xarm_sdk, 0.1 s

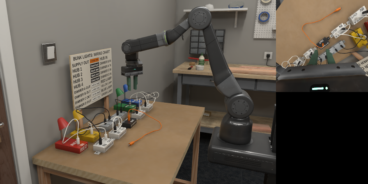R 603 9 232, 0 0 -100, 57 82 0, 27. Base. Camera 81 1183 567, 37 -89 -27, -92 -38 -1
arm.set_servo_cartesian([603.2, 8.9, 232.4, -179.9, 0.2, 145.6])
arm.set_gripper_position(208)
base.move(0.0, 0.0, 0.0)

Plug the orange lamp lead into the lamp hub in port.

arm.set_servo_cartesian([586.3, 31.6, 230.5, -179.9, -8.2, 134.5])
base.move(0.1, -0.2, 0.0)
